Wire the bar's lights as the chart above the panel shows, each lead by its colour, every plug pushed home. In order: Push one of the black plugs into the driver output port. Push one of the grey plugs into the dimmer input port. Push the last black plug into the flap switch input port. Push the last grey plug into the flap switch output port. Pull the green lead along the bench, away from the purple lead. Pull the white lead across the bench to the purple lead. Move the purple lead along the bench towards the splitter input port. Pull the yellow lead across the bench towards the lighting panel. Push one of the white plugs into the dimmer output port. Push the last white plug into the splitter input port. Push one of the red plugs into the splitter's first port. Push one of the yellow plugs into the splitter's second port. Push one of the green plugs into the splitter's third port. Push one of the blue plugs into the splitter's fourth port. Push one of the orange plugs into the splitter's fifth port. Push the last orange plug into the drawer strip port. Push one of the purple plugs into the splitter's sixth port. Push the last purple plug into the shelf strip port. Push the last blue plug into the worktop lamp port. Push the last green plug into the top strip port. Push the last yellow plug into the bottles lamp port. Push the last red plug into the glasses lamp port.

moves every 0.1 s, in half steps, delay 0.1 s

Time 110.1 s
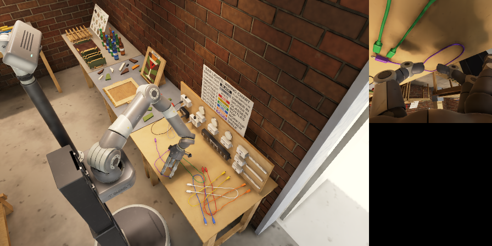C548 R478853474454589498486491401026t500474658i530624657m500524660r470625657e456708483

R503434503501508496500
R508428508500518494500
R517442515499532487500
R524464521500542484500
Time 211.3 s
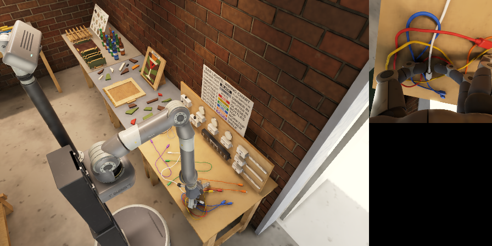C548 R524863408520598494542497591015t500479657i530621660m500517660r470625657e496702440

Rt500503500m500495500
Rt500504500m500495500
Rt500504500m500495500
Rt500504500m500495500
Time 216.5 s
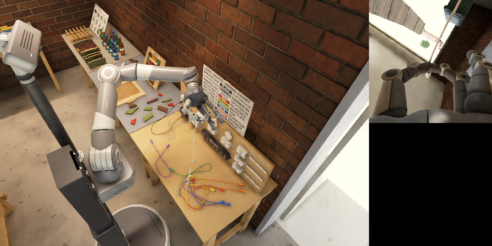C548 R522692427513511401588545517000t500487659i530594676m500505660r470595676e415683484

R500418508482508506500
R501440504484506504500m500474481
R501468502
hold
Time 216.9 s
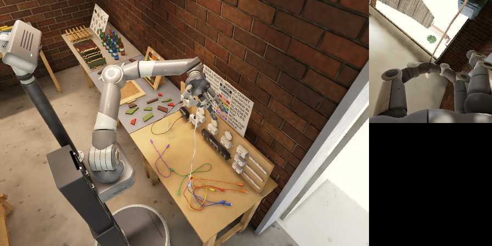C548 R522676428508501400586550507000t500487659i530594676m500505660r470595676e419685484

R500498500
hold
hold
hold
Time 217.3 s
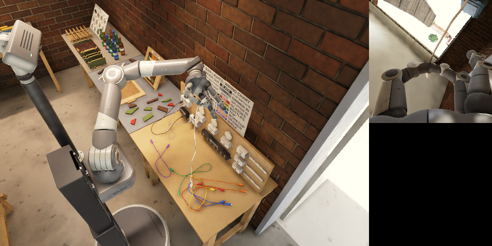C548 R522676429508500400586550507000t500487659i530594676m500505660r470595676e419685485

hold
hold
hold
hold
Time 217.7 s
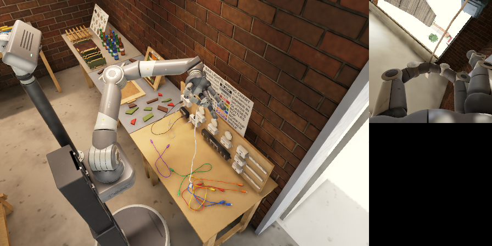C548 R522676429508500400586550507000t500487659i530594676m500505660r470595676e419685485

hold
hold
hold
hold
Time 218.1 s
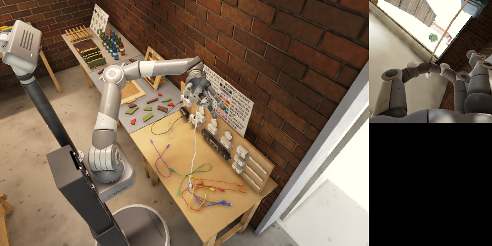C548 R522676429508500400586550507000t500487659i530594676m500505660r470595676e419685485

hold
hold
hold
hold
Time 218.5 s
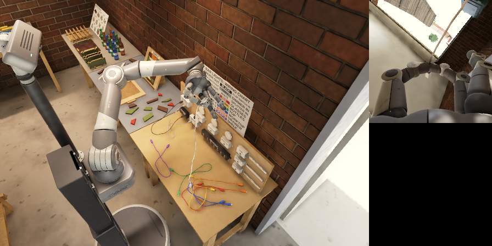C548 R522676429508500400586550507000t500487659i530594676m500505660r470595676e419685485

hold
hold
R505476495
R513450491
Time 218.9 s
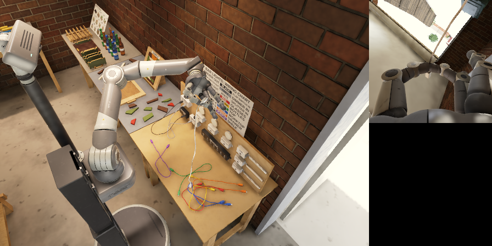C548 R522675429508500400586550507000t500487659i530594676m500505660r470595676e419685484

R519432484
R523420483
R523414483
R522418485
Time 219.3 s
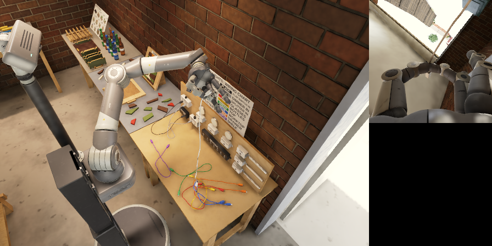C548 R526659426508500400586550507000t500487659i530594676m500505660r470595676e426679480

R518432488
R513448491
R507470496
hold
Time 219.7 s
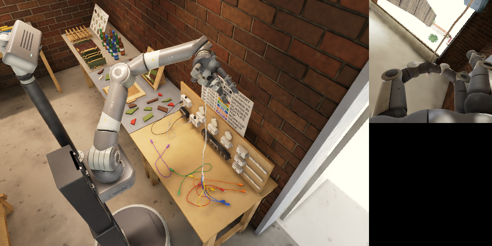C548 R530646423508500400586550507000t500487659i530594676m500505660r470595676e432676477

hold
hold
hold
hold
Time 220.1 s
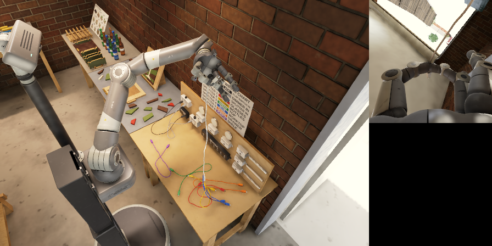C548 R530646423508500400586550507000t500487659i530594676m500505660r470595676e432676477

R500406500488494499500
R498344499480490499500
R495482495500498500500
R501632496516508500500
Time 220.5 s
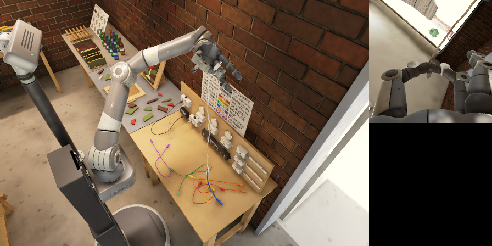C548 R529627423512493401586550507000t500487659i530594676m500505660r470595676e433673475

R506532508500502500500
R502380509484492500500
R492472492500500500500
R495634488518510501500
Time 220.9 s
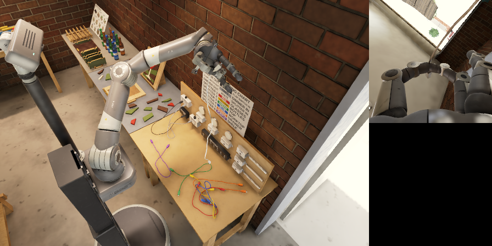C548 R530628424512493401586550507000t500487659i530594676m500505660r470595676e433673475

R507598506508506502500
R505478514496498501500
R493446496496496499500
R493476486
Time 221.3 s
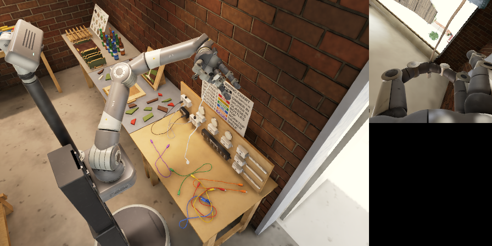C548 R530639425509496400586550506000t500487659i530594676m500505660r470595676e432675476

R503500497500500500500
hold
hold
hold
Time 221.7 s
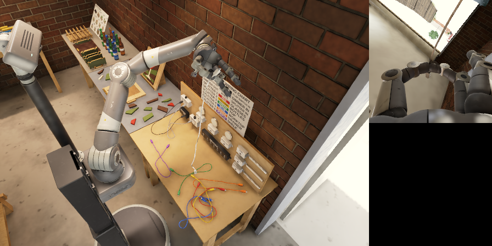C548 R530638424510496401586550506000t500487659i530594676m500505660r470595676e432675476

hold
hold
hold
R501500502
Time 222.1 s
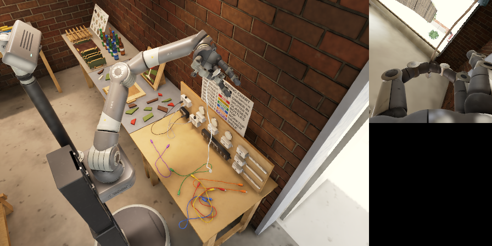C548 R530638423509496401586550506000t500487659i530594676m500505660r470595676e432675476

hold
hold
hold
hold
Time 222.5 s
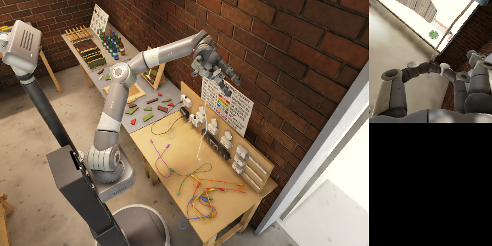C548 R530638423509496401586550506000t500487659i530594676m500505660r470595676e432675476

hold
hold
hold
hold
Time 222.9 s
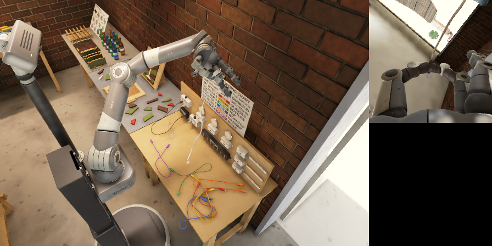C548 R530638423509496401586550506000t500487659i530594676m500505660r470595676e432675476

hold
hold
hold
hold
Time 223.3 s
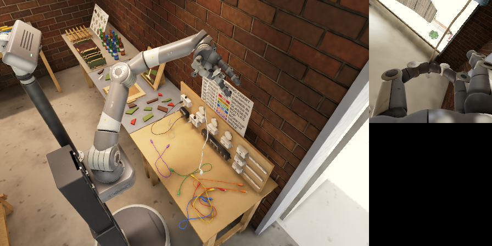C548 R530638423509496401586550506000t500487659i530594676m500505660r470595676e432675476

hold
hold
hold
hold
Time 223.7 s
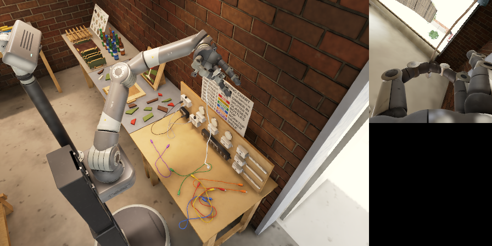C548 R530638423509496401586550506000t500487659i530594676m500505660r470595676e432675476

hold
hold
hold
hold
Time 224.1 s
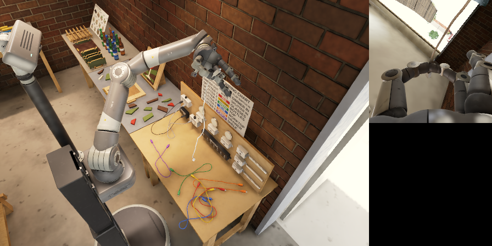C548 R530638423509496401586550506000t500487659i530594676m500505660r470595676e432675476

hold
hold
hold
hold
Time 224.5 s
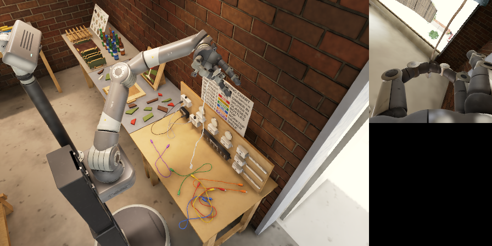C548 R530638423509496401586550506000t500487659i530594676m500505660r470595676e432675476

hold
hold
hold
hold
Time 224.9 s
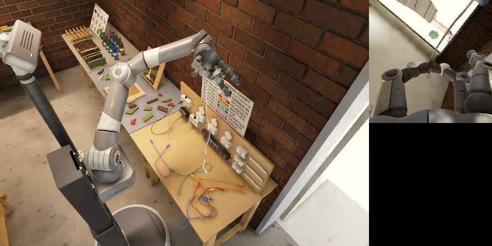C548 R530638423509496401586550506000t500487659i530594676m500505660r470595676e432675476

hold
hold
hold
hold
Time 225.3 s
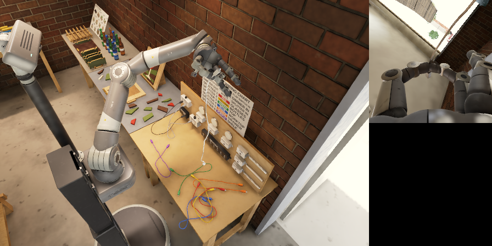C548 R530638423509496401586550506000t500487659i530594676m500505660r470595676e432675476

hold
hold
hold
hold
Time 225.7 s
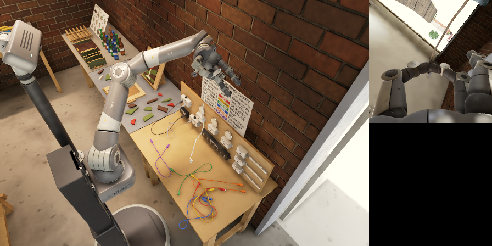C548 R530638423509496401586550506000t500487659i530594676m500505660r470595676e432675476

hold
hold
hold
hold
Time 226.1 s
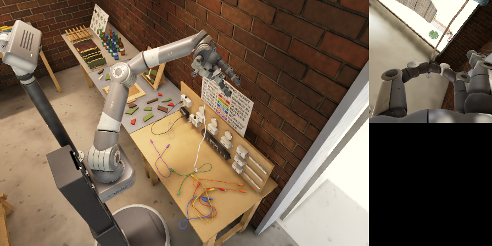C548 R530638423509496401586550506000t500487659i530594676m500505660r470595676e432675476

hold
hold
hold
hold
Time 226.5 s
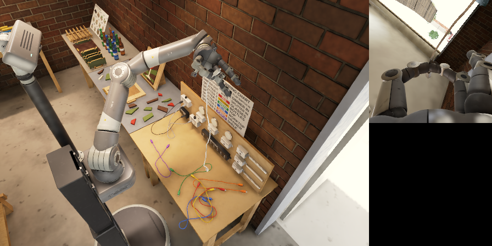C548 R530638423509496401586550506000t500487659i530594676m500505660r470595676e432675476

hold
hold
hold
hold
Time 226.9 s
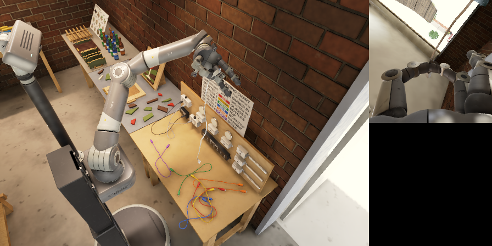C548 R530638423509496401586550506000t500487659i530594676m500505660r470595676e432675476

hold
hold
hold
hold
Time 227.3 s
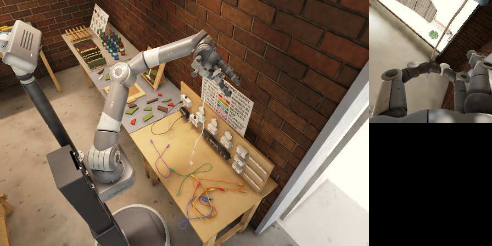C548 R530638423509496401586550506000t500487659i530594676m500505660r470595676e432675476

hold
hold
hold
hold
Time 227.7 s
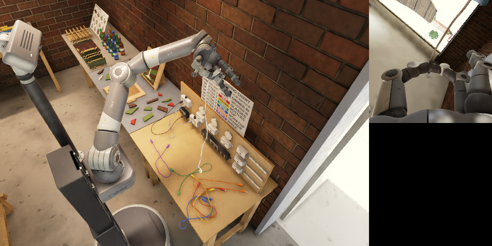C548 R530638423509496401586550506000t500487659i530594676m500505660r470595676e432675476

hold
hold
hold
hold
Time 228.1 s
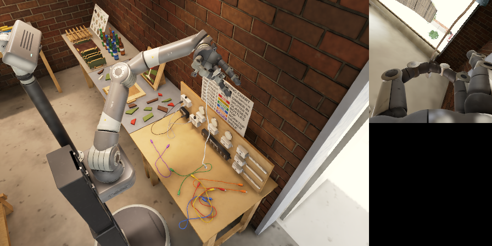C548 R530638423509496401586550506000t500487659i530594676m500505660r470595676e432675476

hold
hold
hold
hold
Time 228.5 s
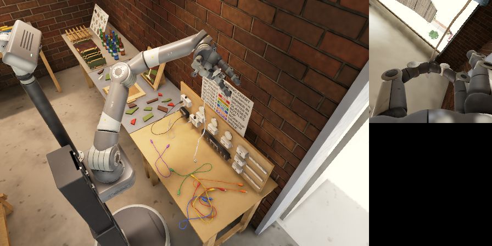C548 R530638423509496401586550506000t500487659i530594676m500505660r470595676e432675476

hold
hold
hold
hold
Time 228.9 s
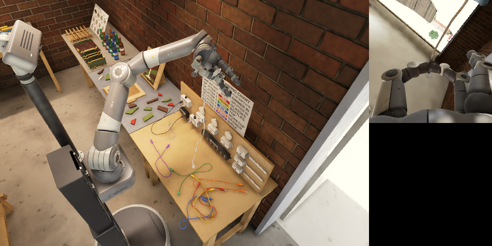C548 R530638423509496401586550506000t500487659i530594676m500505660r470595676e432675476

hold
hold
hold
hold
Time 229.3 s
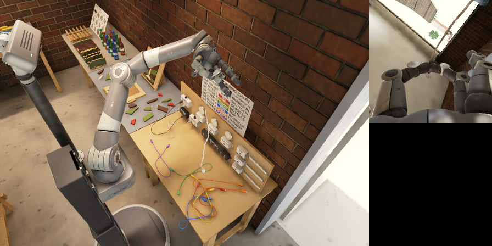C548 R530638423509496401586550506000t500487659i530594676m500505660r470595676e432675476

hold
hold
hold
hold
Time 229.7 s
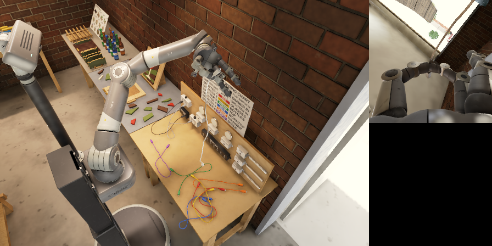C548 R530638423509496401586550506000t500487659i530594676m500505660r470595676e432675476

hold
hold
hold
hold
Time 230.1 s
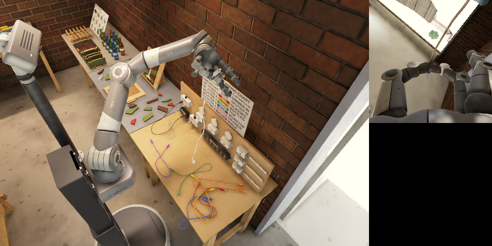C548 R530638423509496401586550506000t500487659i530594676m500505660r470595676e432675476

hold
hold
hold
hold
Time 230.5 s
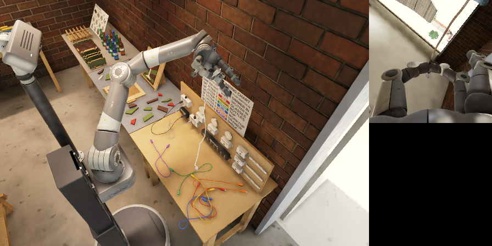C548 R530638423509496401586550506000t500487659i530594676m500505660r470595676e432675476

hold
hold
hold
hold
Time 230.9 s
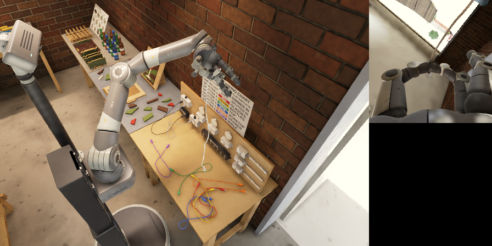C548 R530638423509496401586550506000t500487659i530594676m500505660r470595676e432675476

hold
hold
hold
hold
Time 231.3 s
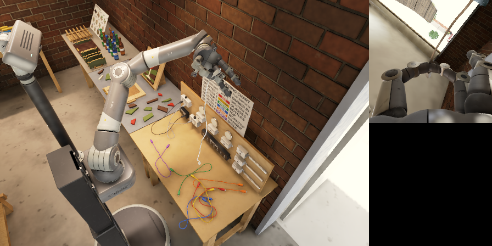C548 R530638423509496401586550506000t500487659i530594676m500505660r470595676e432675476

hold
hold
hold
hold
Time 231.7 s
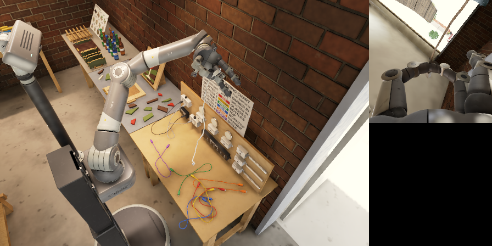C548 R530638423509496401586550506000t500487659i530594676m500505660r470595676e432675476

hold
hold
hold
hold
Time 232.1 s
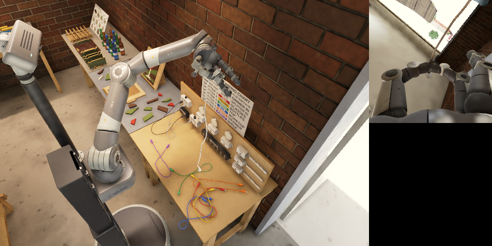C548 R530638423509496401586550506000t500487659i530594676m500505660r470595676e432675476

hold
hold
hold
hold
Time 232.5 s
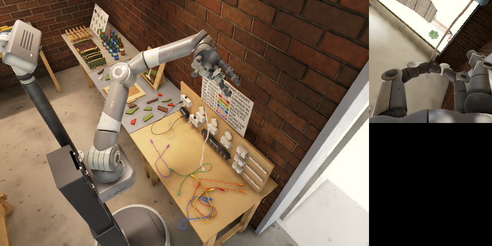C548 R530638423509496401586550506000t500487659i530594676m500505660r470595676e432675476

hold
hold
hold
hold
